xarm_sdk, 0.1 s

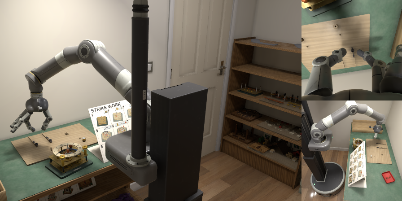R 704 254 153, 1 6 -100, 22 97 6, 30, tips 0 -28 176, 30 124 157, 0 25 178, -30 124 157. Base. Camera -746 699 842, 71 -61 -35, -65 -76 3
arm.set_servo_cartesian([703.7, 253.8, 153.1, 176.4, -0.2, 167.2])
arm.set_gripper_position(167)
arm.move_thumb(0.0, -28.0, 176.0)
arm.move_index(30.3, 124.4, 156.9)
arm.move_middle(0.0, 25.2, 178.0)
arm.move_ring(-30.3, 124.3, 157.4)
base.move(0.0, 0.0, 0.0)

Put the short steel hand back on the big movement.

arm.set_servo_cartesian([745.0, 255.2, 125.9, 176.6, 0.2, 175.2])
arm.set_gripper_position(165)
arm.move_thumb(0.0, -28.6, 176.0)
arm.move_index(30.3, 124.1, 157.2)
arm.move_middle(0.0, 25.1, 178.1)
arm.move_ring(-30.3, 124.0, 157.7)
base.move(0.0, 0.1, 0.0)
